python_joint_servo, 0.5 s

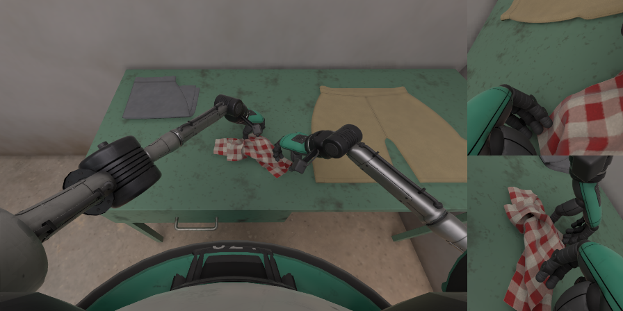R joints 7 44 -30 113 40 -58 1, 406 -162 879, -4 -3 -100, 80 59 -5, 36, tips 15 21 125, 24 72 126, 6 72 126, -10 40 66, -21 39 60. L joints 49 -2 -58 41 51 -43 -19, 554 -69 823, -4 3 -100, -64 77 5, 36, tips 14 -22 125, 21 -72 125, 4 -73 126, -12 -73 122, -27 -75 109. Torso joints 380. Base. Head 0 56. Camera 79 0 1425, 54 0 -84, 0 -100 0
right.servo_j([0.126, 0.764, -0.526, 1.967, 0.695, -1.017, 0.013])
right.gripper.move(0.036)
right.move_thumb(0.015, 0.021, 0.125)
right.move_index(0.024, 0.072, 0.126)
right.move_middle(0.006, 0.072, 0.126)
right.move_ring(-0.010, 0.040, 0.066)
right.move_little(-0.021, 0.039, 0.060)
left.servo_j([0.861, -0.034, -1.017, 0.708, 0.899, -0.757, -0.340])
left.gripper.move(0.036)
left.move_thumb(0.014, -0.022, 0.125)
left.move_index(0.021, -0.072, 0.125)
left.move_middle(0.004, -0.073, 0.126)
left.move_ring(-0.012, -0.073, 0.122)
left.move_little(-0.027, -0.075, 0.109)
torso.move(0.380)
base.move(0.000, 0.000, 0.000)
head.move(0.000, 0.979)

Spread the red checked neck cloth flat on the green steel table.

right.servo_j([0.126, 0.765, -0.526, 1.968, 0.696, -1.017, 0.014])
right.move_middle(0.006, 0.073, 0.126)
right.move_ring(-0.010, 0.040, 0.065)
right.move_little(-0.021, 0.039, 0.059)
left.servo_j([0.866, -0.039, -1.036, 0.686, 0.920, -0.738, -0.348])
left.move_thumb(0.015, -0.022, 0.125)
left.move_index(0.021, -0.072, 0.126)
head.move(-0.002, 0.976)
